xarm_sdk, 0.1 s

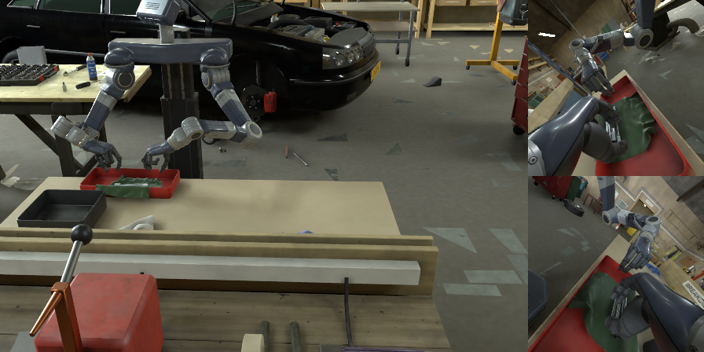R 441 -169 908, 0 24 -97, 0 97 24, 30, tips 15 24 124, 23 70 125, 6 69 125, -10 40 65, -21 39 59. L 443 6 907, 0 -24 -97, -1 97 -24, 30, tips 15 -24 124, 23 -69 125, 7 -69 125, -10 -40 66, -21 -39 60. Base. Camera 2276 541 1744, -90 -5 -43, -5 100 -1
right.set_servo_cartesian([441.1, -169.2, 908.0, 165.8, -0.3, 180.0])
right.set_gripper_position(267)
right.move_thumb(15.0, 24.4, 124.4)
right.move_index(23.3, 69.5, 125.2)
right.move_middle(6.0, 69.5, 125.2)
right.move_ring(-9.7, 39.7, 65.5)
right.move_little(-21.3, 38.7, 59.2)
left.set_servo_cartesian([442.6, 6.4, 907.0, -165.8, 0.1, -179.5])
left.set_gripper_position(269)
left.move_thumb(15.2, -24.0, 124.4)
left.move_index(23.3, -69.4, 125.4)
left.move_middle(6.7, -69.5, 125.1)
left.move_ring(-9.9, -40.3, 66.4)
left.move_little(-21.5, -39.3, 59.8)
base.move(0.0, 0.0, 0.0)

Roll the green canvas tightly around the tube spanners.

right.set_servo_cartesian([443.8, -171.3, 908.7, 165.5, 0.1, 179.7])
right.move_thumb(15.3, 24.3, 124.0)
right.move_index(23.4, 69.4, 125.1)
right.move_middle(6.0, 70.2, 125.3)
right.move_ring(-9.8, 40.0, 65.0)
right.move_little(-21.1, 38.7, 59.2)
left.set_servo_cartesian([445.3, 6.9, 907.8, -165.5, 0.5, -179.3])
left.move_thumb(14.6, -23.5, 124.9)
left.move_little(-21.3, -39.3, 59.9)
